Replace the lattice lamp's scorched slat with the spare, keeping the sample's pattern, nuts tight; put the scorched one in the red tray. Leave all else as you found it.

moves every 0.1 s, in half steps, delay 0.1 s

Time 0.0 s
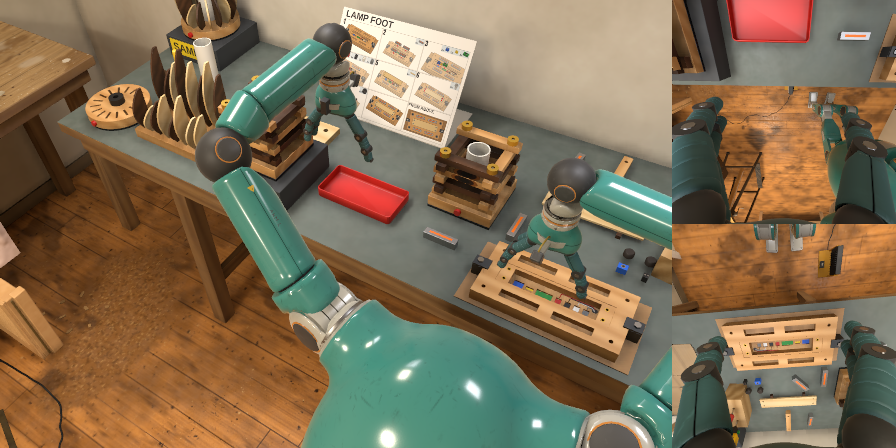C547 R584718422500600501419499558126t500425646i512574647m488574647e643673377 L491698497500600501581500442126t500575645i512426647m488426647e445656440

hold
R498492500e499506506 L498490498
R498472498502500498500e497508510 L497472496502500498500e495480495
R498452496e491500507 L497452496e493462491
R498446498502500498500e486488500 L498444496502500498500e502444486
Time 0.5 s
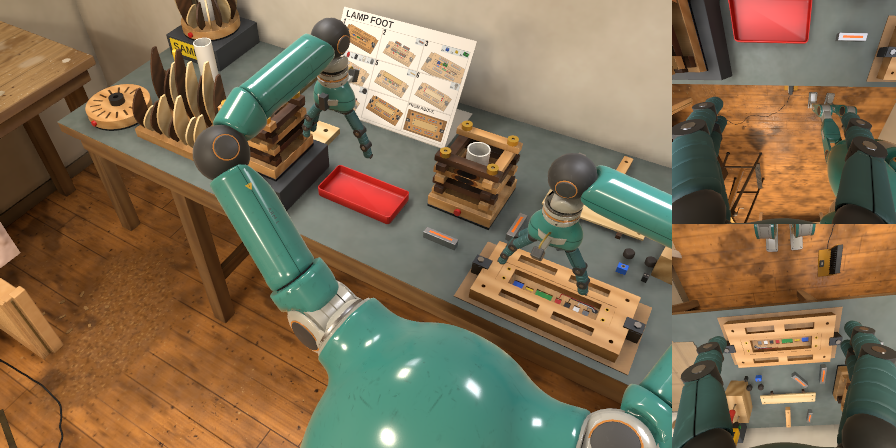C547 R584713422501600502419499558126t500425646i512574647m488574647e643674378 L491694497501600502581500442126t500575645i512426647m488426647e445654440

R498450500e483484494 L500450498e510438483
R500466500e483490492 L502466500e516440484
R502486502498500502500e485502490 L505488507498500502500e521448490
R503506506496500503500e492518499 L507506509496500502500e520476502
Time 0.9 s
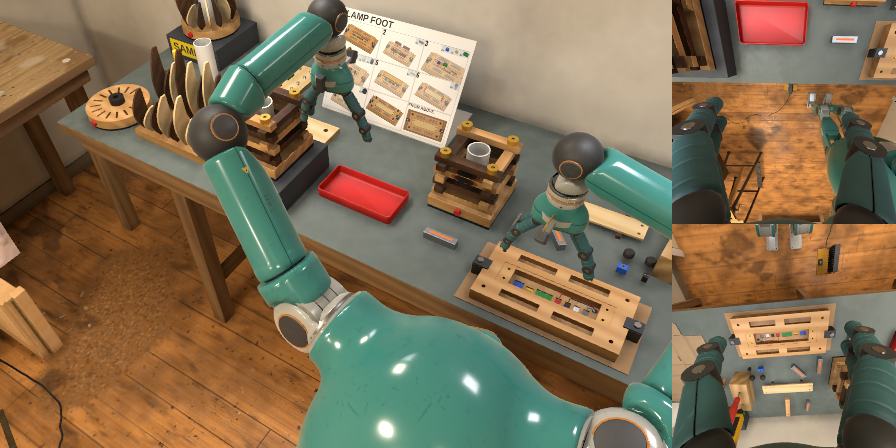C547 R584703421501600503419499558126t500425646i512574647m488574647e639671377 L491684496501600502581500442126t500575645i512426647m488426647e446641436

R503510504e498518504 L503512506
R502508502
hold
hold
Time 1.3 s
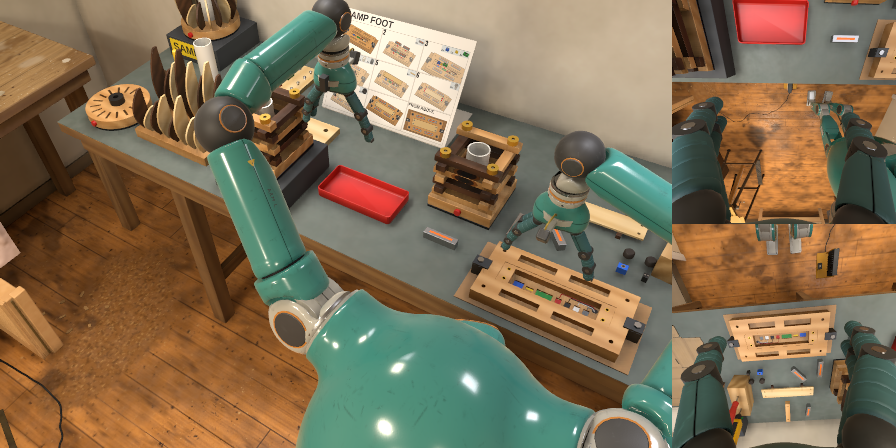C547 R584705422499600501419499558126t500425646i512574647m488574647e638674377 L492685498501600501581500442126t500575645i512426647m488426647e449638436

B500500501
B501499506
B502498513
B504496522
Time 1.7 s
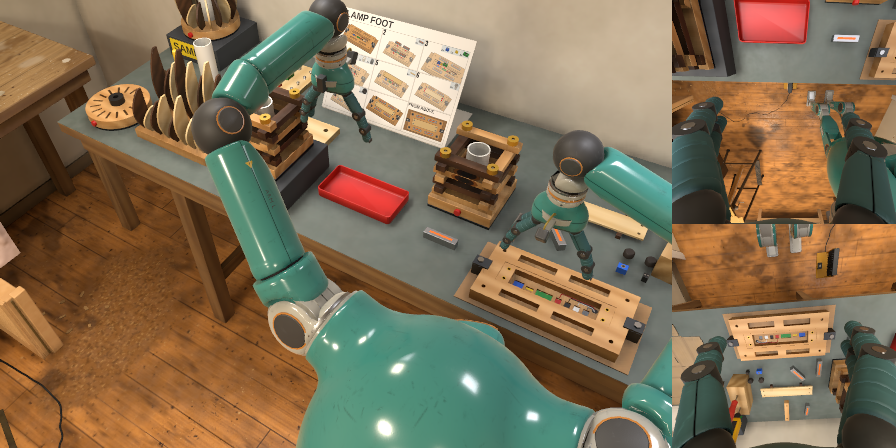C547 R584705423500600501418499557126t500425646i512574647m488574647e638673378 L490685497501600501582500443126t500575645i512426647m488426647e449638436

B505495531
B507494539
B508493547
B509492554
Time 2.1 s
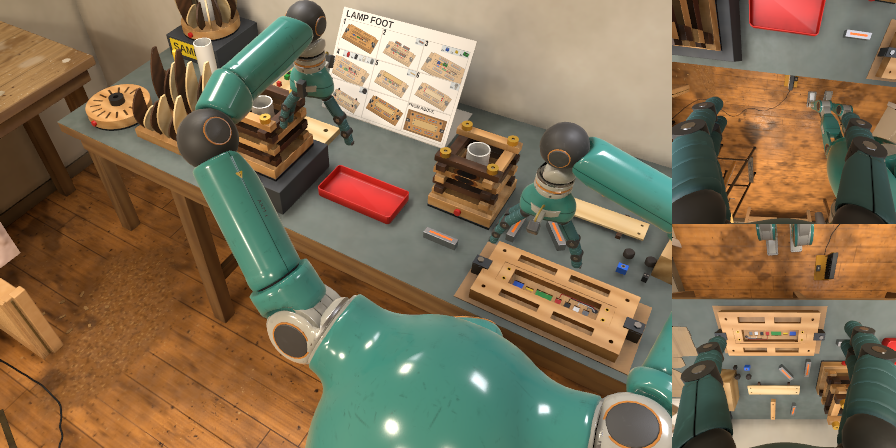C547 R579705429500600501413499549126t500425646i512574647m488574647e638673388 L478685493501600501587500451126t500575645i512426647m488426647e444638429

B510491559
B511490565
B512490570
B513489574
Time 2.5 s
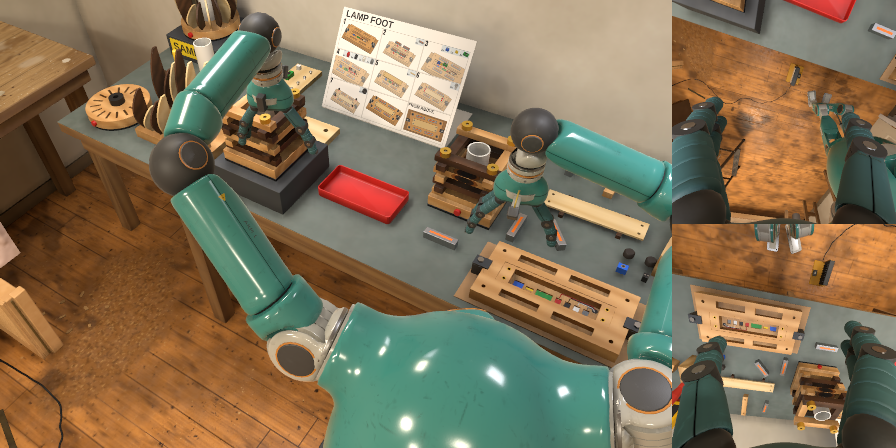C547 R569705439500600501405499532126t500425646i512574647m488574647e635673409 L458685483501600501595500469126t500575645i512426647m488426647e437638415

B514488578
B514488581
B514488582
B514488583
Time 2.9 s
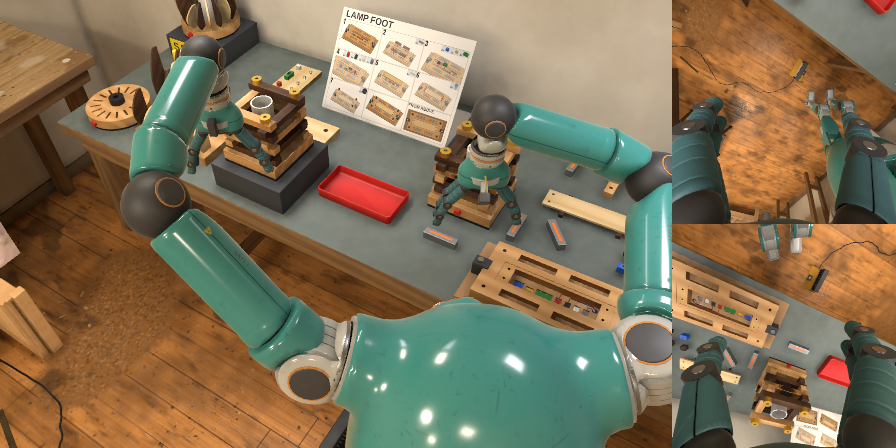C547 R555705449499600501400499508126t500425646i512574647m488574647e625673434 L436685466500600501600500492126t500575645i512426647m488426647e431638394

B514488582
B514489581
B514489579
B513489575
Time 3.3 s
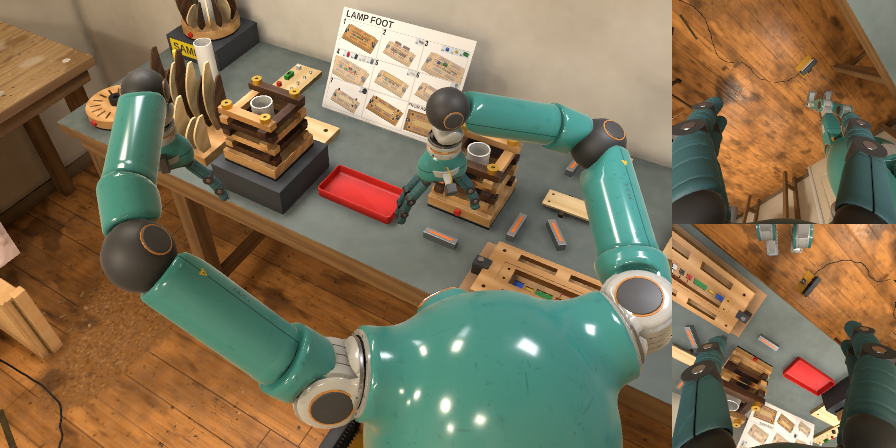C547 R537705455499600500401499484126t500425646i512574647m488574647e609673458 L417685442500600501599500517126t500575645i512426647m488426647e430638372

B512489571
B512490567
B511491562
B509492555
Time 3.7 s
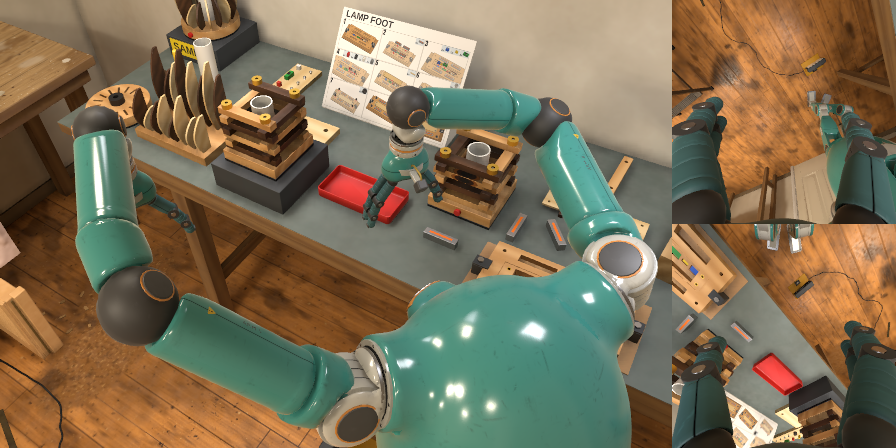C547 R521705456499600500407499463126t500425646i512574647m488574647e590673476 L407685419500600501593500537126t500575645i512426647m488426647e434638352

B508492548
B507493541
B506495533
B504496525
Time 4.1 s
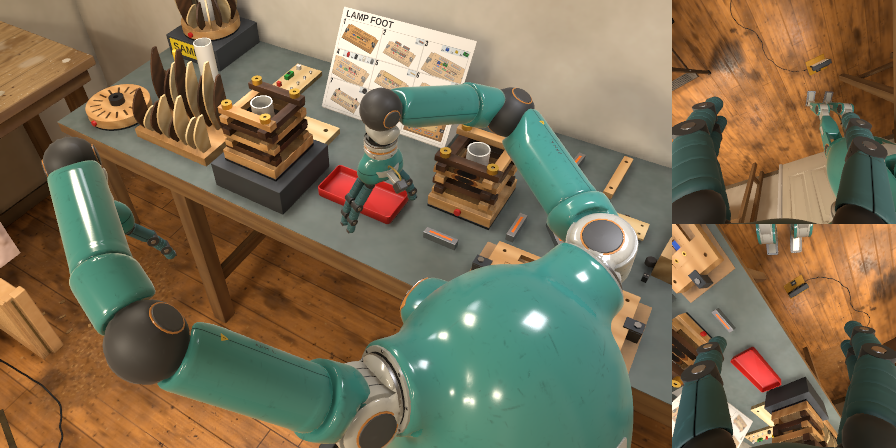C547 R510705456499600500413499451126t500425646i512574647m488574647e575673485 L403685403500600501587500550126t500575645i512426647m488426647e440638340

B503498516
B501499508
hold
hold
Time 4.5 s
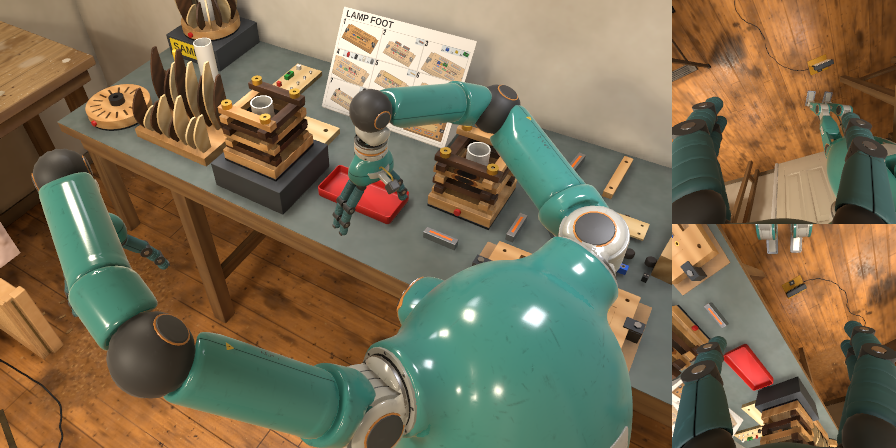C547 R507705455499600500415499447126t500425646i512574647m488574647e569673488 L402685398500600501585500553126t500575645i512426647m488426647e442638335

hold
hold
R500478500t500501500i500499500m500499500e505474495
R500456502t500510500i500490500m500490500e509448491
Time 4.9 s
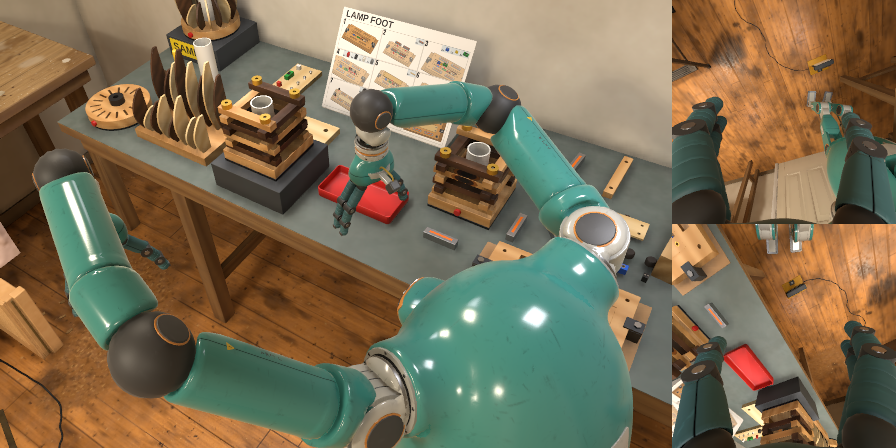C547 R507704455499600500415499447126t500425646i512574647m488574647e569673488 L402685398500600501585500553126t500575645i512426647m488426647e442638335

R503448506500504500500t500512500i500488500m500488500e516440488
R512458516500512500500t500511499i500489499m500489499e525448491
R527466540500534500500t500508499i500490499m500490499e557440495
R545484564498558500500t500506500i500489500m500489500e579446499
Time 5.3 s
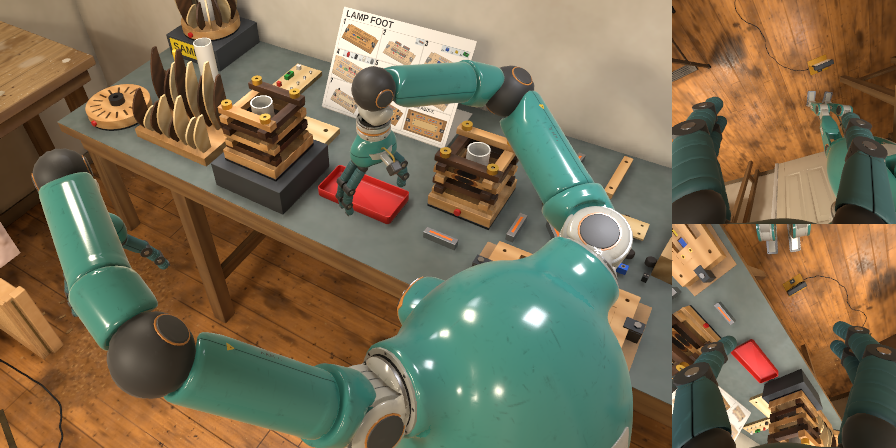C547 R509694458499600501412499453105t500438646i512560647m488560647e573662486 L402685398500600501585500553126t500575645i512426647m488426647e442638335

R553492575500584500500t500506500i500488500m500488500e584464502
R555496577500600500500t500506500i500488500m500488500e576482503
R553500579500608500500t500507500i500488500m500488500e570492502
R553502579500610500500t500508500i500488500m500488500e564494500
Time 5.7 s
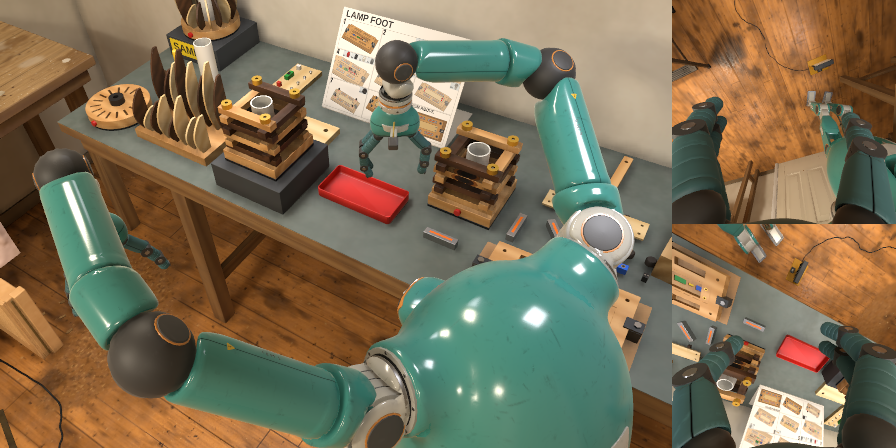C547 R520693474499600500401499517083t500446646i512546646m488546646e590654486 L402685398500600501585500553126t500575645i512426647m488426647e442638335

R553500577500610500500t500509500i500488500m500488500
R555500577500610498500t500509500i500488500m500488500
R555500579500610498500t500509500i500489500m500489500
R553500579500610500500t500509500i500495500m500495500
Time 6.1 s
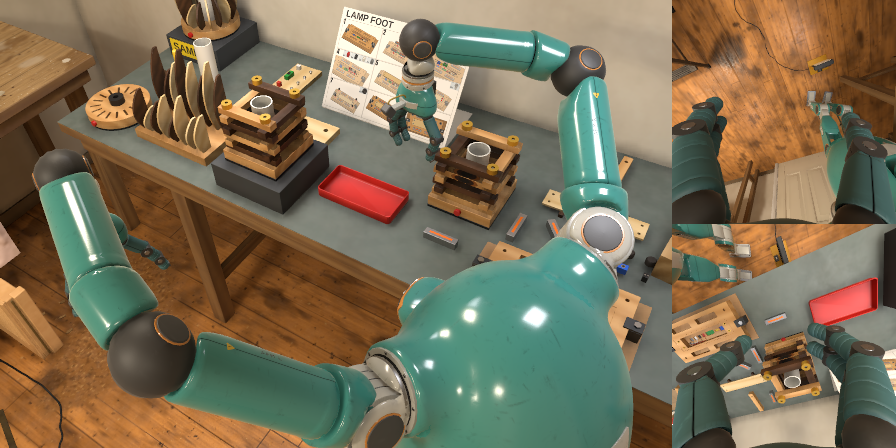C547 R532693491499600500445500584059t500456646i512532647m488532647e603653486 L402685398500600501585500553126t500575645i512426647m488426647e442638335

R553500579500610500500t500512500i500496500m500496500e539496493
R553500577502610498500t500512500e531494492
R553500577502610498500t500504499i500495499m500495499e527498493
R553506577500610498500t500514496i500486497m500486497e521502496
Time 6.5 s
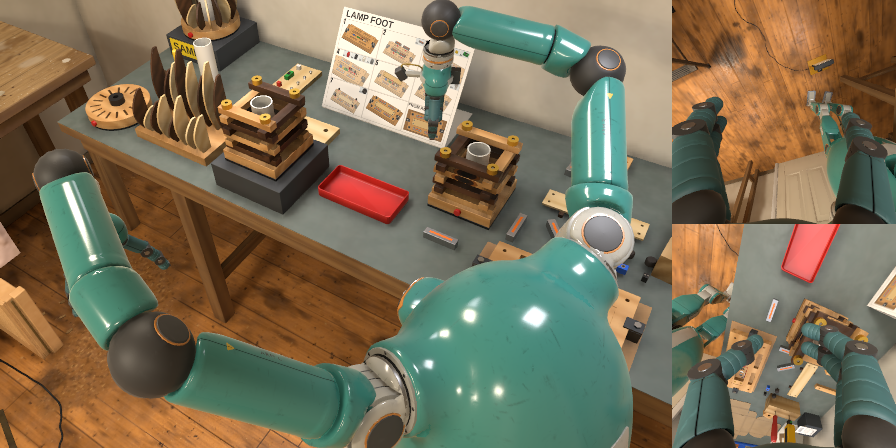C547 R543693508499600500525500597041t500469646i512527647m488527647e611653485 L402685398500600501585500553126t500575645i512426647m488426647e442638335

R550524572500608498500t500504499i500497499m500497499e516508500
R543544564502608498500t500515497i500492498m500492498e518514502
R529566542502608498500t500497502i500507502m500507502e520518502
R517586522500606498500t500495502e517526506
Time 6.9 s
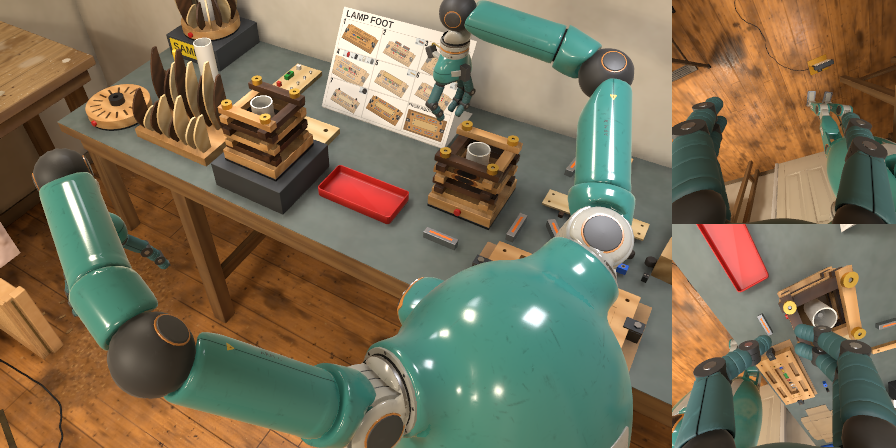C547 R553699523500600500588500548021t500480643i512518645m488518645e615654485 L402685398500600501585500553126t500575645i512426647m488426647e442638335

R507584509502590500500e515524506
R502578502502568500500e509518505
R500560500500540500500
R500538500500518500500
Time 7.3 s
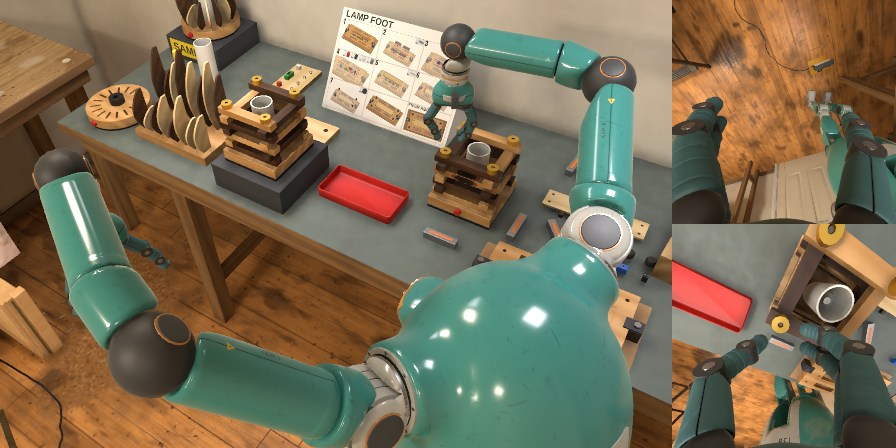C547 R555717525500600500599500490035t500473645i512525647m488525647e618659486 L402685398500600501585500553126t500575645i512426647m488426647e442638335

R498518498
hold
R500500500
hold
hold
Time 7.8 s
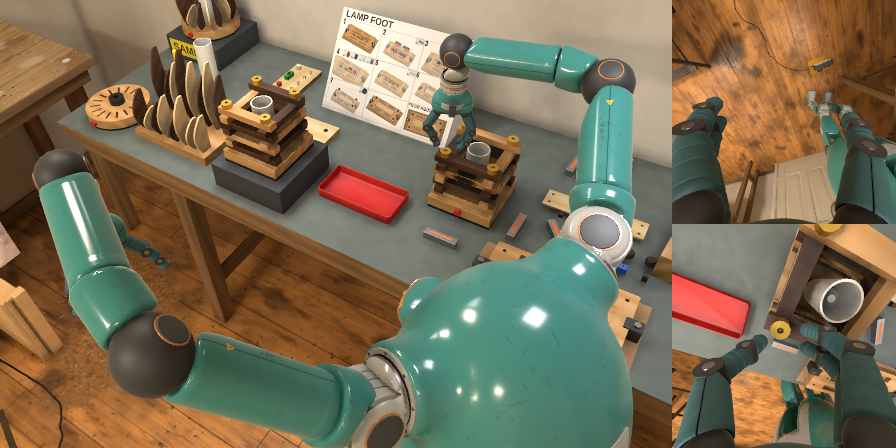C547 R555721525500600500599500486036t500473645i512526647m488526647e618661486 L402685398500600501585500553126t500575645i512426647m488426647e442638335

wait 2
R494514503
R489530507
R491532505
R498522502t500504500i500495500m500495500
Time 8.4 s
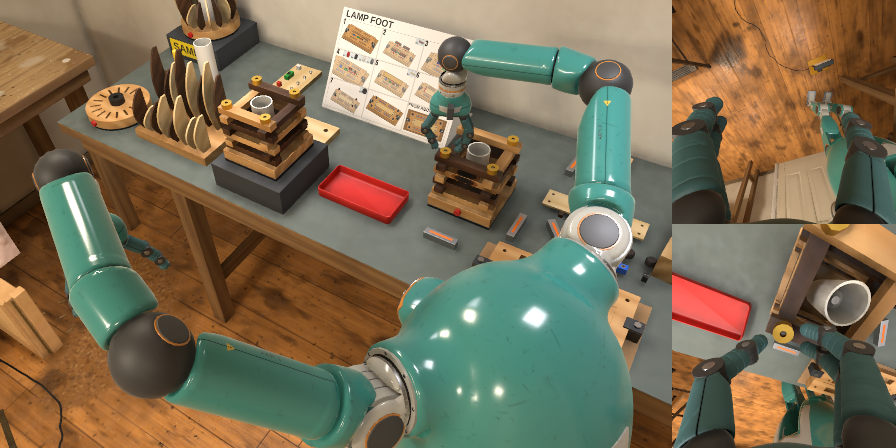C547 R553724525500600500599500486036t500473645i512526647m488526647e617662487 L402685398500600501585500553126t500575645i512426647m488426647e442638335

R500512500500502500500t500512500i500487500m500487500
Rt500512500
Ri500495500m500495500
R500500500502498500500t500502498i500498498m500497498
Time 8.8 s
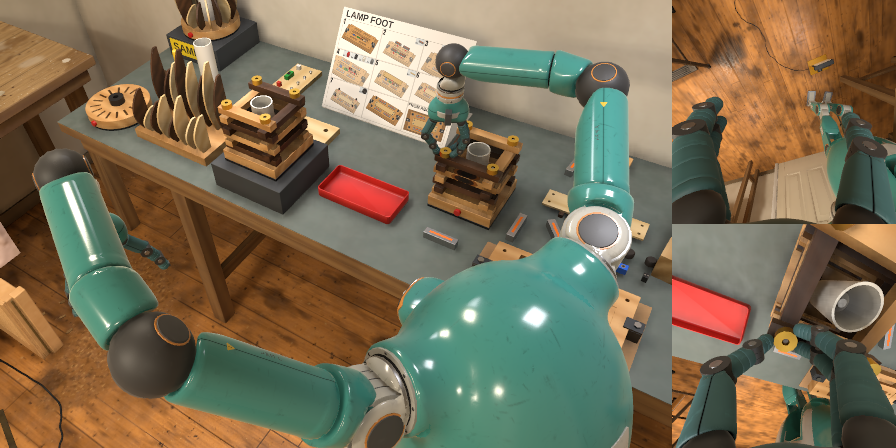C547 R553727526500600500599500485019t500482646i512517647m488518648e617663488 L402685398500600501585500553126t500575645i512426647m488426647e442638335

R500500500500494500500t500508495i500494496m500492495
R500500500500490500500t500510494i500492496m500490495
R498498500500480500500
R498498500500470500500t500512496i500492498m500489497
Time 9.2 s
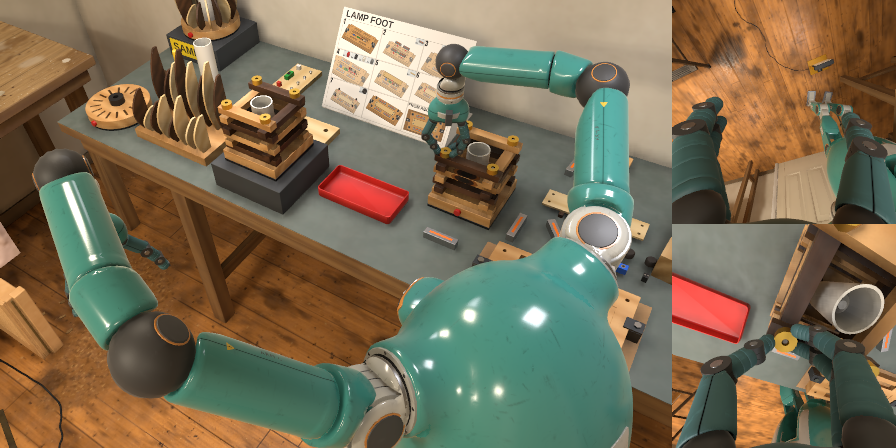C547 R553727526500600500599500489017t500482644i512515646m488517646e617664488 L402685398500600501585500553126t500575645i512426647m488426647e442638335

R500498500500468500500
R500498500500472502500
R500498500500482502500
Ri500492497
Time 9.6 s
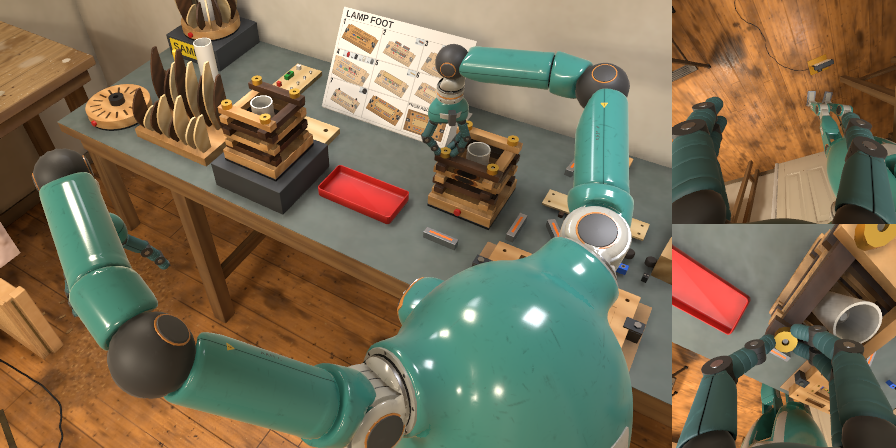C547 R553727526500600500599500510016t500483645i512515646m488517646e617664488 L402685398500600501585500553126t500575645i512426647m488426647e442638335

hold
Rt500513495i500491497
R500498500500492500500t500516493i500489496m500486495
R500498500500454500500t500517492i500488495m500485494e498498500
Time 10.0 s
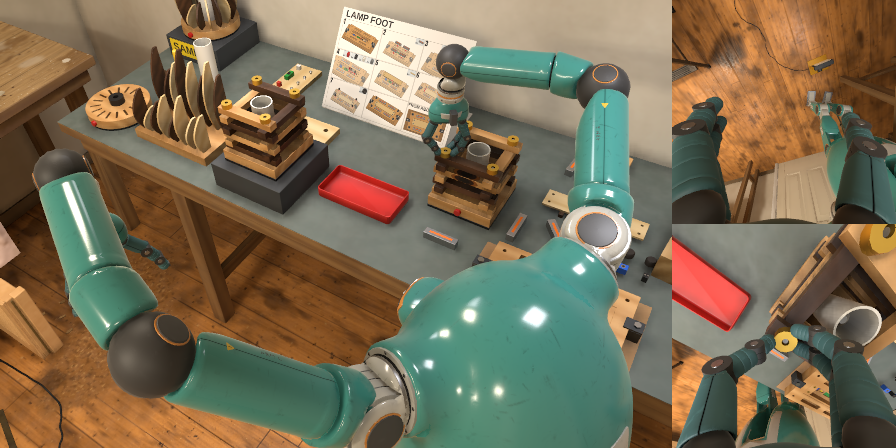C547 R553727526500600500599500513016t500483645i512515646m488517647e618664488 L402685398500600501585500553126t500575645i512426647m488426647e442638335

R500498500500412500500t500515494i500490496m500487495
R500498500500390500500t500512495i500493497m500490496
R500498500500388500500i500492497m500489496e502506502
R500498500500388500500t500515494i500491497m500487496
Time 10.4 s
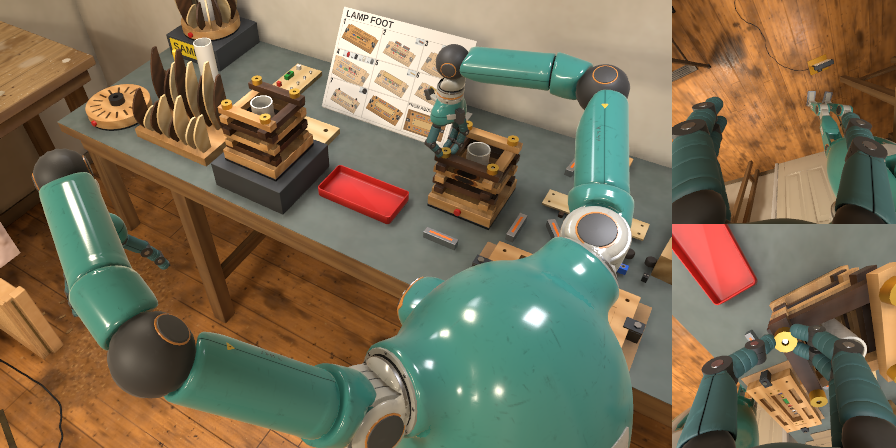C547 R553727525500600500578500563016t500483645i512515646m488517646e618665488 L402685398500600501585500553126t500575645i512426647m488426647e442638335

R502498500498386500500t500517493i500489496m500486495
R502498500498386500500t500518492m500485494e502504500
R502498500500386502500
R502498502500386502500
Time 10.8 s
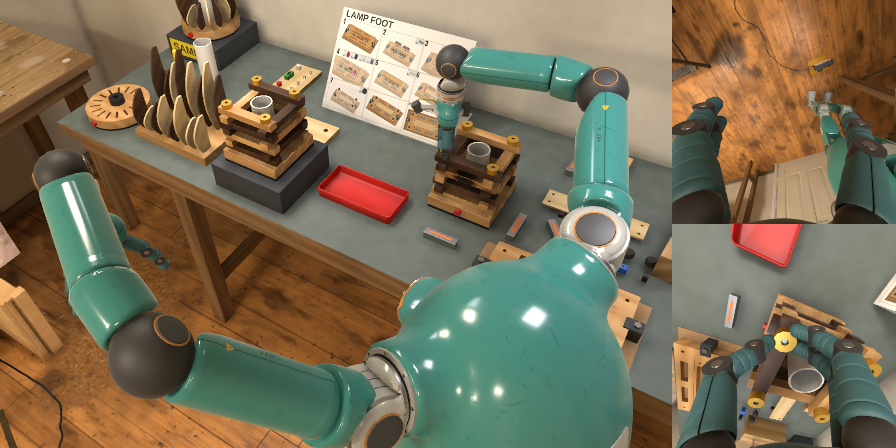C547 R553727525500600500505500600016t500483645i512514646m488516646e618667489 L402685398500600501585500553126t500575645i512426647m488426647e442638335

R502498502498386500500
R502498502498388500500e498502502
R502498502500388500500
R500498504500386500500
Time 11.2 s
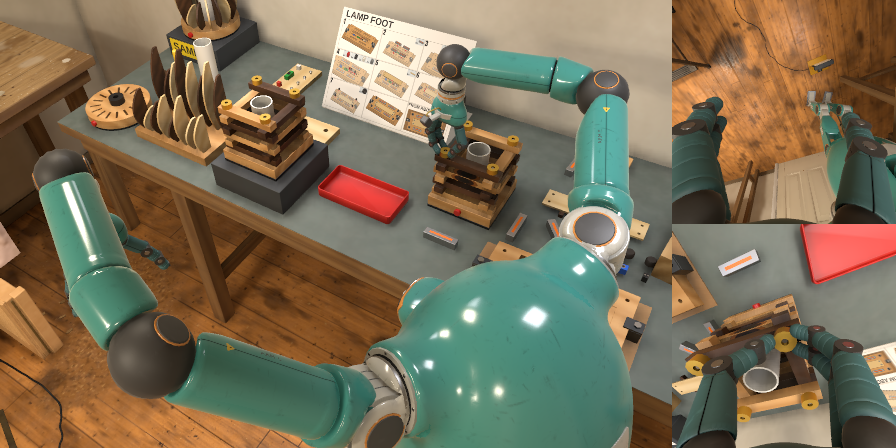C547 R554727525500600500429500570016t500482645i512514646m488516646e619668489 L402685398500600501585500553126t500575645i512426647m488426647e442638335

R500498504500386500500
R500498504500386502500e502504500
R500498504500386502500
R500498504500386500500
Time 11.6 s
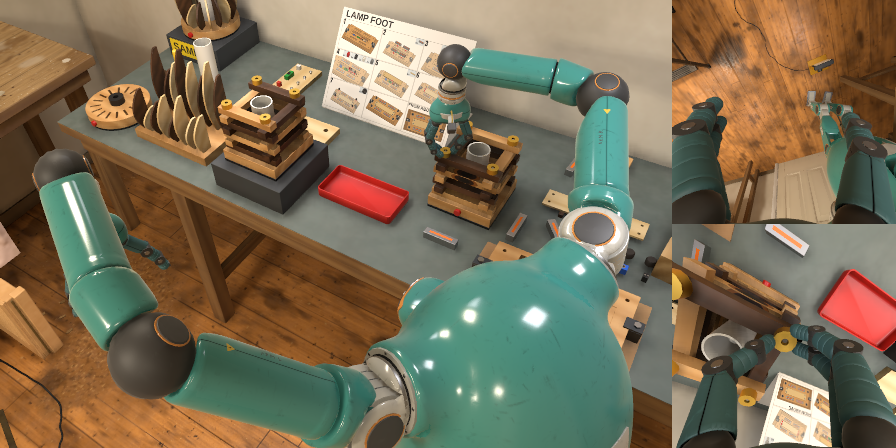C547 R554727525500600500400500493016t500483645i512514646m488516646e619670489 L402685398500600501585500553126t500575645i512426647m488426647e442638335

R498498504500388500500e496504502
R498498504500388500500
R496498503500386500500
R496498503500386500500e496504503
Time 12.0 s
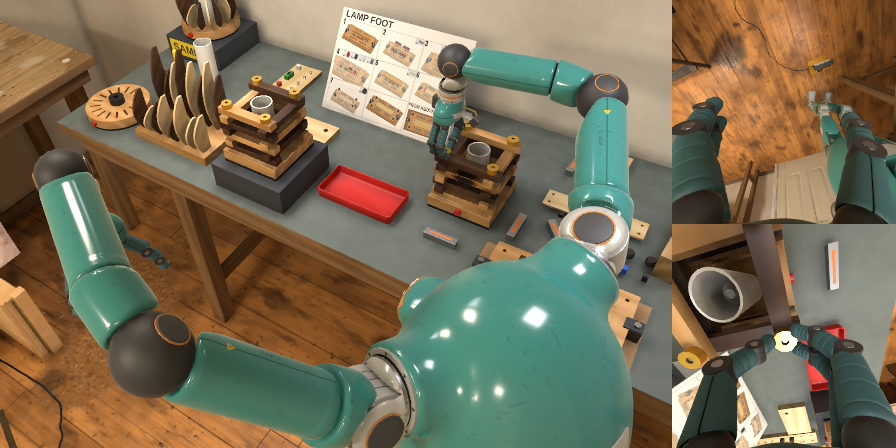C547 R554727526500600500439500421016t500483645i512515646m488516646e619671489 L402685398500600501585500553126t500575645i512426647m488426647e442638335

R496498503500386500500
R496498502500388500500
R496498502500386502500
R496498500498386502500e498500500
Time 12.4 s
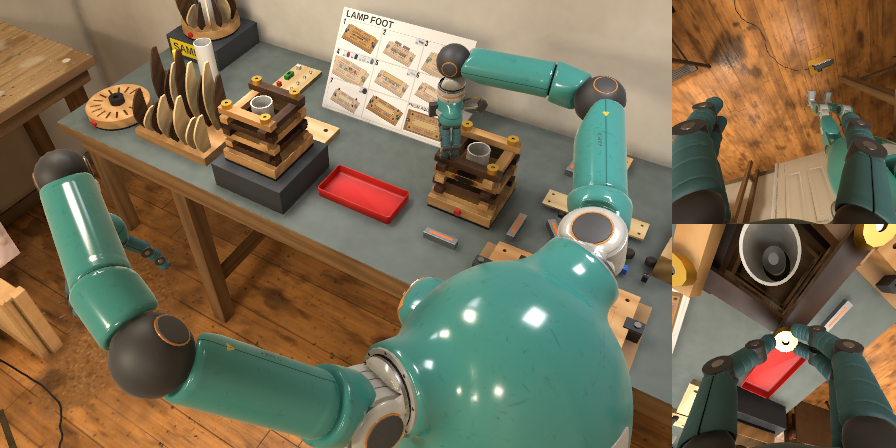C547 R554727526500600500518500402016t500483645i512515646m488517646e619673490 L402685398500600501585500553126t500575645i512426647m488426647e442638335

R496498500500394500500
R496498500500432500500t500514494i500490496m500487495
Rt500516493i500488496m500486495
Ri500488495m500485494
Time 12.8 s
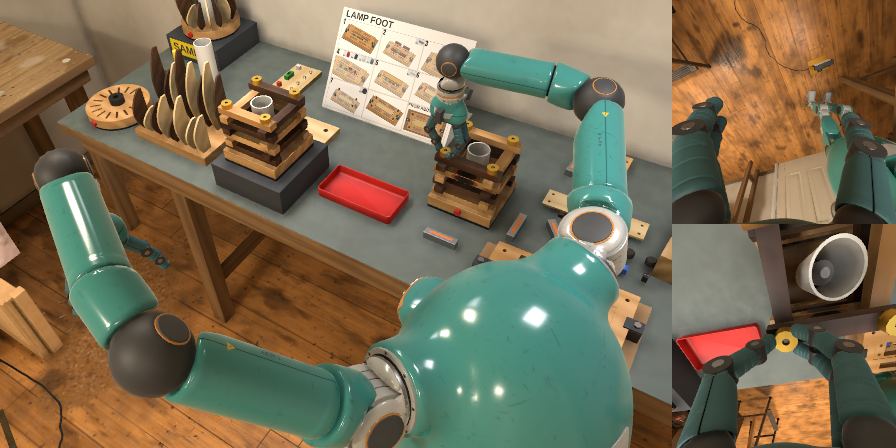C547 R553727526500600500578500437016t500483645i512515646m488517646e618673490 L402685398500600501585500553126t500575645i512426647m488426647e442638335

hold
Rt500513495i500490497m500488496
R498498500500498500500t500504498i500497499m500496499
Rt500499500i500501500m500501500
R498498500500504500500t500498500i500502500m500502500
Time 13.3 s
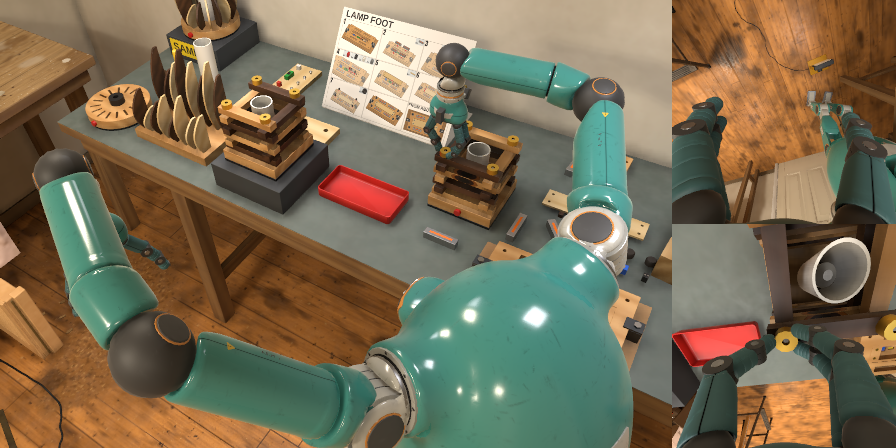C547 R553727526500600500579500439017t500483645i512516646m488518647e618673490 L402685398500600501585500553126t500575645i512426647m488426647e442638335

R498498500500518500500t500497500i500503500m500503500
R500498500500556500500t500496500i500504500m500503500
R500498500502594500500t500497500m500503499
R502498500502612500500i500502499e502490498
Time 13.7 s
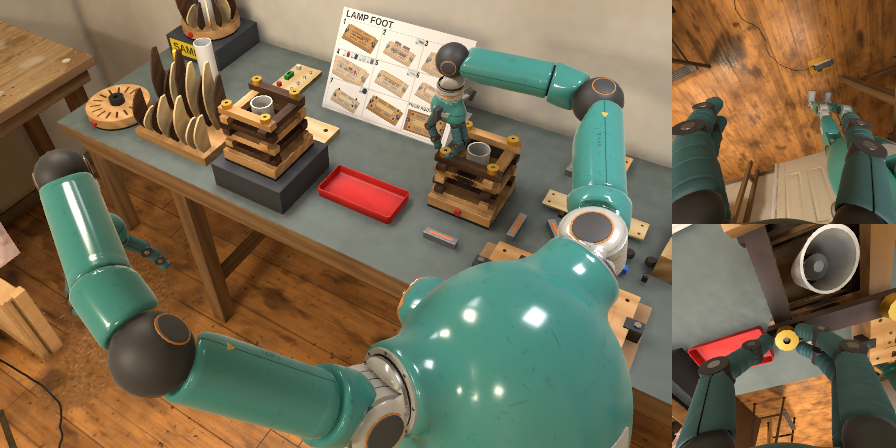C547 R553726526500600500558500419025t500479645i512521647m488522647e618673490 L402685398500600501585500553126t500575645i512426647m488426647e442638335

R502498500500614500500m500501500
R502498500500616500500t500499500i500502500
R502498500500616500500t500498500e498490498
R502500500500618498500
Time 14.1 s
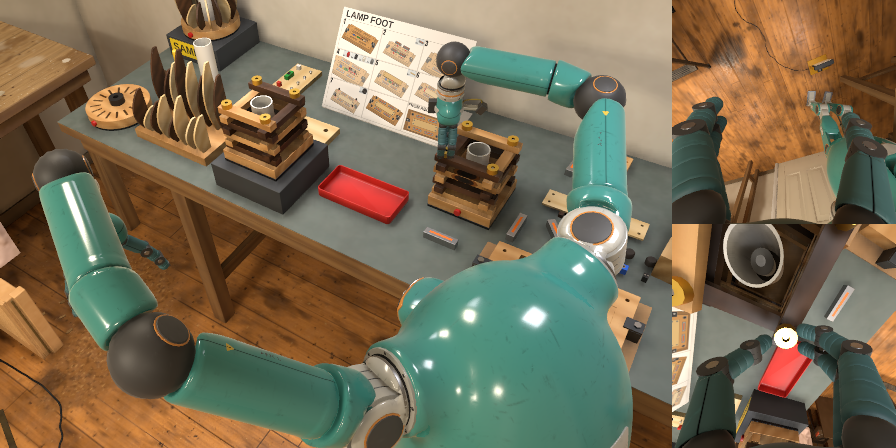C547 R553726526500600500478500403028t500478645i512522646m488523647e619672490 L402685398500600501585500553126t500575645i512426647m488426647e442638335

R502500500500618498500t500499501
R502504498500616500500
R502500498502616500500e502492498
R500500498502616500500
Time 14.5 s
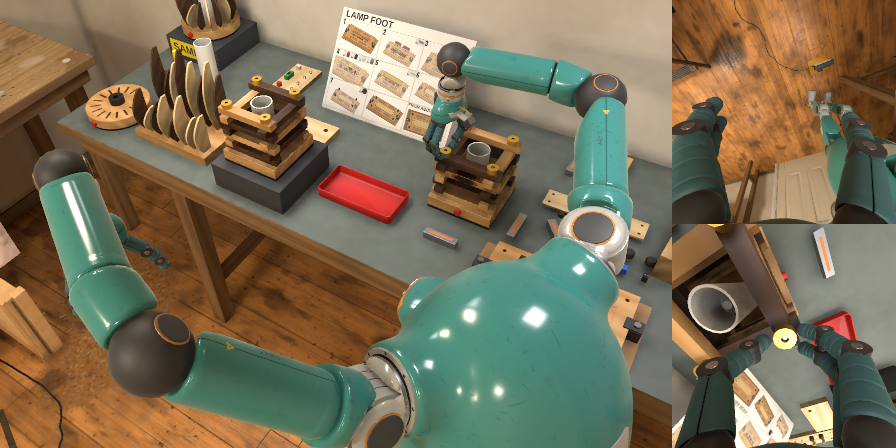C547 R554726526500600500411500454030t500476646i512523646m488523647e619671490 L402685398500600501585500553126t500575645i512426647m488426647e442638335

R500500498500616500500e498488498
R500500498500616500500
R500498500500616500500
R498500500500616500500
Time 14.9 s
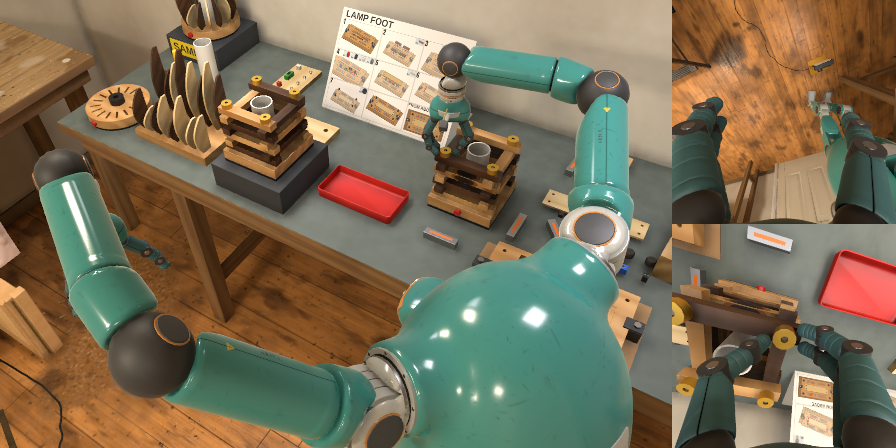C547 R554726526500600500408500538030t500476646i512523646m488523647e619669489 L402685398500600501585500553126t500575645i512426647m488426647e442638335

R498500500500616500500e498490498
R498500498500616498500
R498500498500616498500
R498500500502616500500
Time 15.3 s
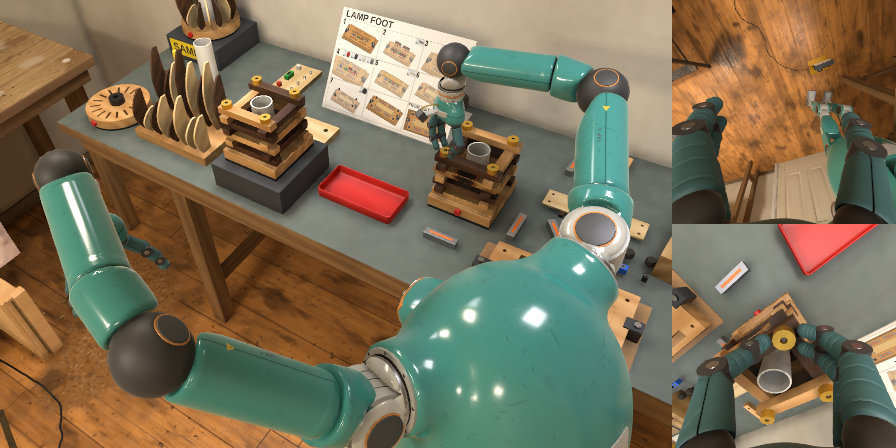C547 R553726525500600500469500595030t500476646i512523646m488523647e618667489 L402685398500600501585500553126t500575645i512426647m488426647e442638335

R500500500502616500500e500488496
R500500500500616500500
R498502500500616500500
R498506502500616498500
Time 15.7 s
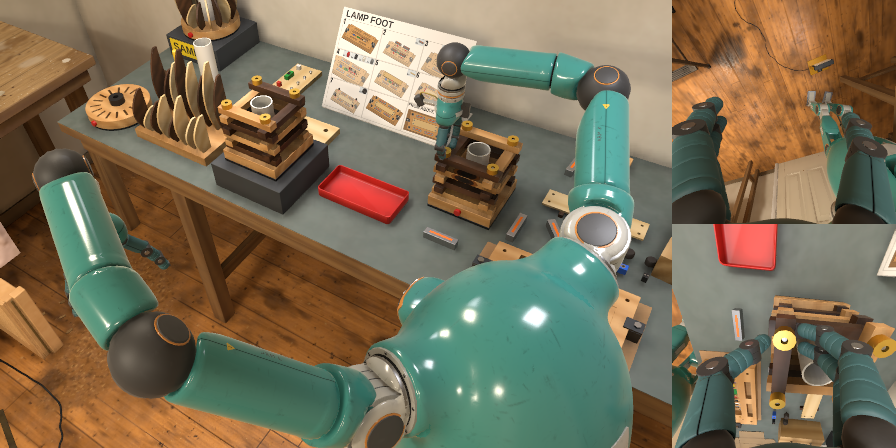C547 R553726525500600500552500585030t500476646i512523646m488523647e618665488 L402685398500600501585500553126t500575645i512426647m488426647e442638335

R500504502500610498500t500505500i500496500m500496500e496490498
R500500500502574500500t500512500i500488500m500488500
R500498500502534500500
R502500500500508500500t500504498i500498499m500497499
